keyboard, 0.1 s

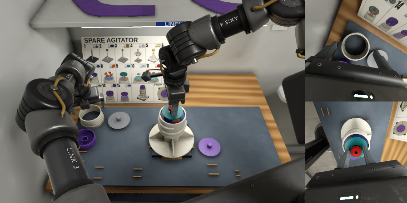R 54 601 540, 0 100 0, -13 0 99, 39. L -280 729 655, -6 97 25, 97 0 25, 110. Base. Camera 814, -2 73 69, 100 2 0

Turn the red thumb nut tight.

R> q12
